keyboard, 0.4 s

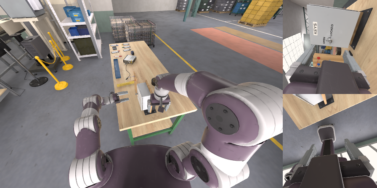R 98 495 314, 0 100 0, 100 0 7, 94. L -131 667 563, 96 0 29, -2 100 7, 94. Camera 828, 0 75 66, 100 0 0

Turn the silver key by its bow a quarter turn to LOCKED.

L> a10 s3
